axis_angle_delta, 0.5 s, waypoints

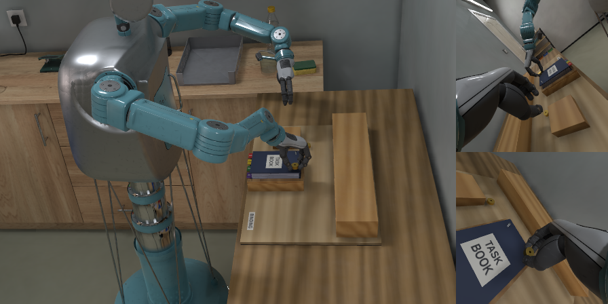R 506 -40 932, -1 0 -100, 93 36 -1, 14, tips 14 32 124, 24 61 125, 6 62 125. L 475 235 1002, 7 -33 -94, -19 92 -34, 21, tips 15 -29 124, 24 -65 126, 6 -65 125. Base. Camera 599 -1634 2138, -15 80 -58, 99 11 -10

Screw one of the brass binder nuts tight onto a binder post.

right position: 0.1 0.0 0.1; rotation: 0.00 0.00 -1.00 65.1; gripper: 0.0; thumb: 0.2 1.4 -0.4; index: -0.2 -0.8 -0.3; middle: -0.1 -0.6 -0.3
left position: 0.0 0.0 0.0; rotation: 0.24 -0.80 0.55 0.2; gripper: 2.0; thumb: 0.0 0.0 0.0; index: 0.0 0.0 0.0; middle: 0.0 0.0 0.0
base: 0.0 0.0 0.0
